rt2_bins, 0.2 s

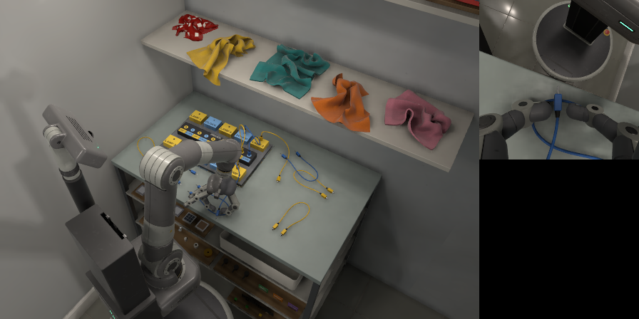R 365 59 14, -31 -12 -94, -51 86 6, 19, tips 0 -22 158, 30 125 156, 0 20 160, -30 124 157. Base. Camera -233 -691 1381, 46 48 -74, 73 -69 0

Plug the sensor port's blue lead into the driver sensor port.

0 127 127 123 128 128 128 223 128 128 128 128 128 128 128 128 128 128 128 128 128 128 128
